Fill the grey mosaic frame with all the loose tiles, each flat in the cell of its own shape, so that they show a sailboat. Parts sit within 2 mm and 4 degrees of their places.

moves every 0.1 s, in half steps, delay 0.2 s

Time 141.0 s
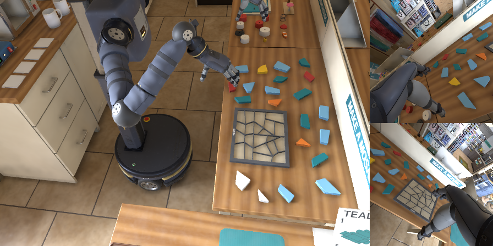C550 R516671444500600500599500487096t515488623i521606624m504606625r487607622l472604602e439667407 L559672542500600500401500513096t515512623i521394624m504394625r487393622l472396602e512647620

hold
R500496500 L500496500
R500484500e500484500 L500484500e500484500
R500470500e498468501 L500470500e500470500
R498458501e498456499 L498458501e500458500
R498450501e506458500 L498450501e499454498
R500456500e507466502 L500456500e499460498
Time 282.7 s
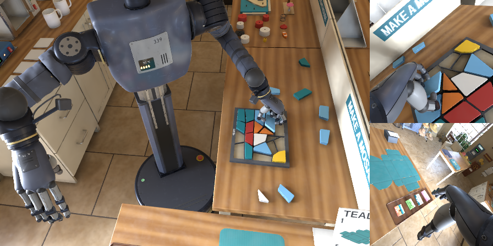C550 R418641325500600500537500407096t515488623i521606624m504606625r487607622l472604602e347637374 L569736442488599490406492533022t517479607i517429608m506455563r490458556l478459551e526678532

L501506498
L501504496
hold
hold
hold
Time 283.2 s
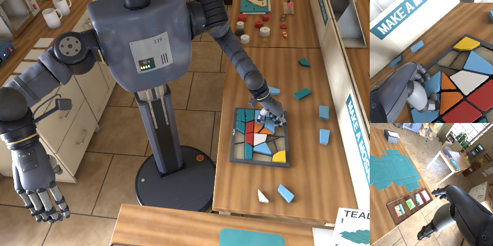C550 R418641325500600500537500407096t515488623i521606624m504606625r487607622l472604602e347637374 L569739442489599490406493534022t517479607i517429608m506455563r490458556l478459551e525679531

L500498500t500497499i501504499
L500494500t500500499i500501500
L500490500t500502500i500499500
L500488500t499503500i499497500
L500486500t498504501i499496500
L503482503t499507504i499492503m500501503r500501502l500501501
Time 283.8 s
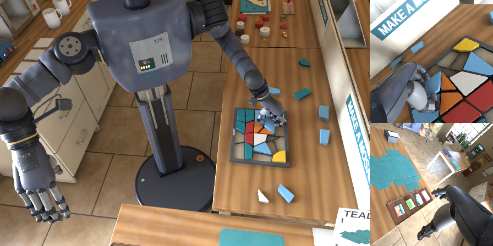C550 R418641325500600500537500407096t515488623i521606624m504606625r487607622l472604602e347637374 L569738442489599490406493534023t517480606i517428608m506455563r490458556l478459551e525679532

L511482516500498500500m500501506r500503503l501503503
L520488534502494499500t500503502r500501506l500502505
L538492562503490497500m500500506r500500504l500501503e497460534
L554492591503486497500m500500505r500501503l500500502e489446542
L563496603503484497500m500501505r500500502l501500502e456470529
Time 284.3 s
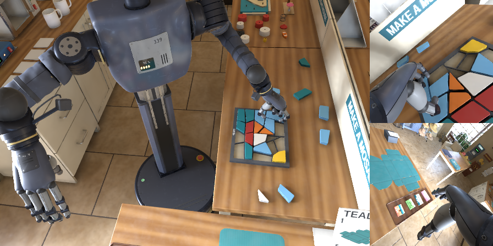C550 R418641325500600500537500407096t515488623i521606624m504606625r487607622l472604602e347637374 L573733447490599491405493531034t515487610i516419611m506456568r490460561l478461555e526676534

L564500605505484496500r500500502e429504507
L561500603505484496500r500500502e427524491
L561498602505484496500r500500502l500500502e441528483
L561500603505486496500r500500502e461526480
L563502603503486497500e485510492
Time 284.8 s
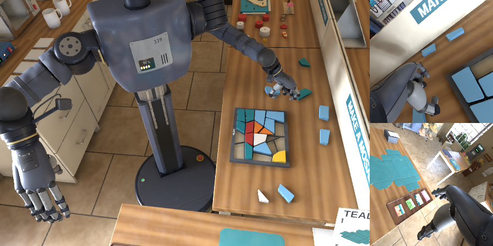C550 R418641325500600500537500407096t515488623i521606624m504606625r487607622l472604602e347637374 L590733476493600493402495517034t515487610i516419611m506457574r490460564l479461557e513671540

L563502603503484497500l500500501e500510492
L563500603505484496500e509508494
L561500603505484496500e516514489
L561498603505484495500e523510492
L561500602505484495500e534498501
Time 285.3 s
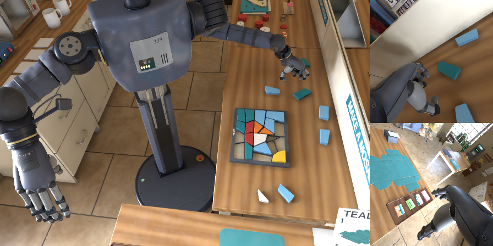C550 R418641325500600500537500407096t515488623i521606624m504606625r487607622l472604602e347637374 L606733502496600496400496504034t515487610i516419611m506457574r490460566l478461559e510675537

L563500603505484495500
L563504603505484496500
L560508598503484497500
L545512573503488495500
L527514545503494497500
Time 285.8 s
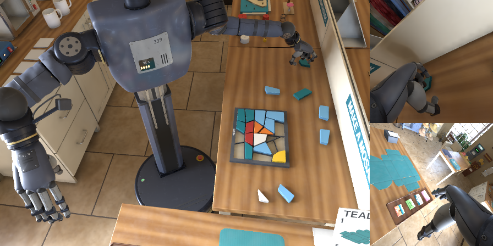C550 R418641325500600500537500407096t515488623i521606624m504606625r487607622l472604602e347637374 L625733533500600499401500487034t515487610i516419611m506457574r490460566l478461559e520674537

L512508520
hold
hold
hold
hold
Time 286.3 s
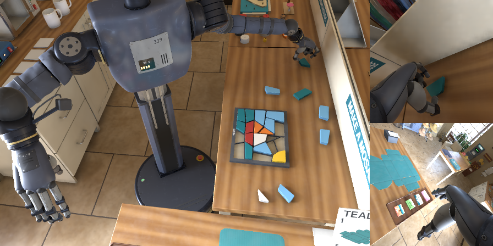C550 R418641325500600500537500407096t515488623i521606624m504606625r487607622l472604602e347637374 L630735542502600500402502483034t515487610i516419611m506457574r490460566l478461559e527672537

hold
L500516500499498498500t501495497i501505497
L500528500
L502530499
L502524499t500497499i500503499
Lt500495499i500505499
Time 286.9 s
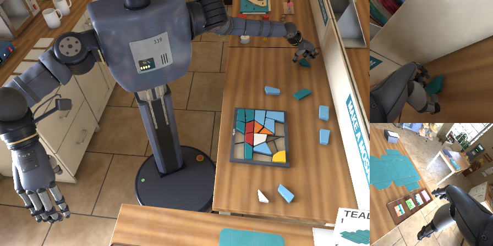C550 R418641325500600500537500407096t515488623i521606624m504606625r487607622l472604602e347637374 L630739542502600500402502482027t516483607i516424608m506457574r490460566l478461559e527674535

Li500505500
L498500501t501497500i501505500
Lt501498500i501505500
Lt500503500i500501500
Lt500500499i500502499m500500499r500500499
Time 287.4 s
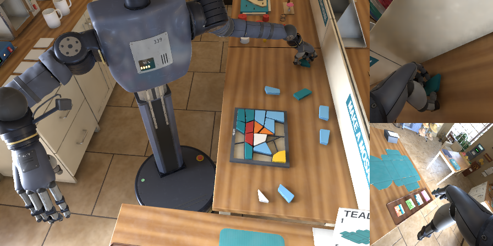C550 R418641325500600500537500407096t515488623i521606624m504606625r487607622l472604602e347637374 L630742542503600500402503482020t517478607i517430608m506457574r490460566l478461559e528675534

Lt500497499i501504498m500500497r500500497l501499498
Lt500495499i501505498
Lm500500497r500500497l501499497
Lt501494499i501507499m500500497r500500497
L500498500i501507498m500500497r500500497l500500498
L500492500t500495498m500500497r500500497l500500498
